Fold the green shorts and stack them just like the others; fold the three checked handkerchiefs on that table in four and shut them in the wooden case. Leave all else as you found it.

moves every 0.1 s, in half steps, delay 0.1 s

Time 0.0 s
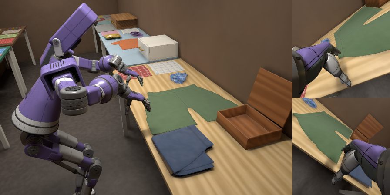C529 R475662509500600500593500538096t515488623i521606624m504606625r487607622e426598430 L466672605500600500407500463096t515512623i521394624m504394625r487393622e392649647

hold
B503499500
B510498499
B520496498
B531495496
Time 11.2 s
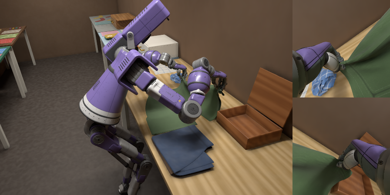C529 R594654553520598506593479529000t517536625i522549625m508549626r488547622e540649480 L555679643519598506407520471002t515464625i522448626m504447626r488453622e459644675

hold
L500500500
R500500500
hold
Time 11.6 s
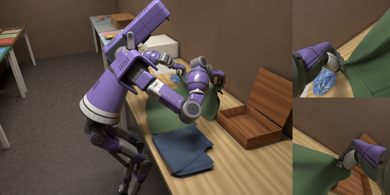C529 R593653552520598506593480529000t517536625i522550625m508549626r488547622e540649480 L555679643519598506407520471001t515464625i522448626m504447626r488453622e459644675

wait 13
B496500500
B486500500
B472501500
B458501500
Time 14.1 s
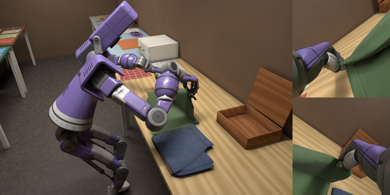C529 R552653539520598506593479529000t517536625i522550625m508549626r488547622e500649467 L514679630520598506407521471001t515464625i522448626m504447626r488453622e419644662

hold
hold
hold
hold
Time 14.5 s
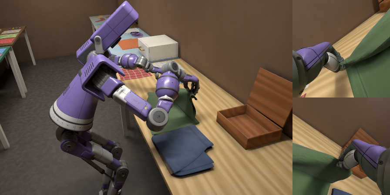C529 R553653540520598506594479529000t517536625i522550625m508549626r488547622e500649468 L515679631520598506407521471001t515464625i522448626m504447626r488453622e420644663

hold
hold
hold
hold
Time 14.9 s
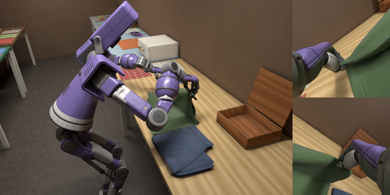C529 R553653540520598506594479529000t517536625i522550625m508549626r488547622e500649468 L515679631520598506407521471001t515464625i522448626m504447626r488453622e420644663

hold
hold
hold
R490512497501500496500 L498502498502500498500
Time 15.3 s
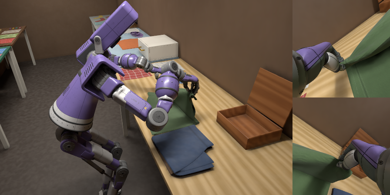C529 R553653540520598506594479529000t517536625i522550625m508549626r488547622e500649468 L515679631520598506407521471001t515464625i522448626m504447626r488453622e420644663

R477526493503500490500 L494504499501500494500
R464542486506500483500 L490508497503500490500
R456552483507500479500 L488510498504500487500
R447558483507500477500 L488512498504500487500
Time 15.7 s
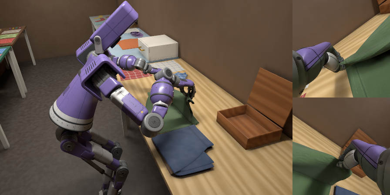C529 R546662537531595509590467528000t517536625i522550625m508549626r488547622e490655459 L514680630526596508408528472001t515464625i522448626m504447626r488453622e416645663

R448556484507500477500 L488512498504500487500
R448554484509500475500 L485514496504500485500
R445554481509500475500 L485516496504500485500
R441550479507500475500e422506456 L483516496506500485500
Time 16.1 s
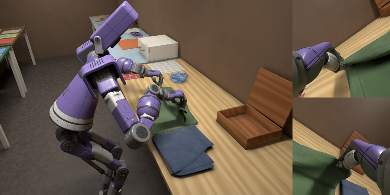C529 R535673534548586515583450525000t517536625i522550625m508549626r488547622e473659448 L511683630536592511412538472001t515464625i522448626m504447626r488453622e410646662

R441548481507500477500 L483518494506500485500
R441546481506498483500 L483520494504500485500
R441544479503500490500 L483520494504500485500
R441542479501500492500 L483520496504500485500
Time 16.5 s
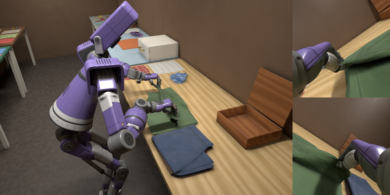C529 R522683530559579519575438523000t517536625i522550625m508549626r488547622e457659441 L508687628547587515417549474002t514464625i522448626m504446626r488453622e404648661

R441540479501500492500e449490480 L483522494504500485500
R439538478503500492500e451486482 L481524494504500487500
R439536478503500492500e456488485 L479526495504500487500
R449526482501500494500e466490490 L483520496504500487500
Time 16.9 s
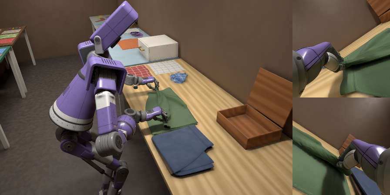C529 R509691525563575520571433522000t517536625i522550625m508549626r488547622e446656437 L504692627556581517422558476001t514463625i522448626m504446626r488453622e399651658

R464516488501500496500e477494495 L490514497503500492500
R483508494e490496497 L494508499
Lt505465483
R500500498
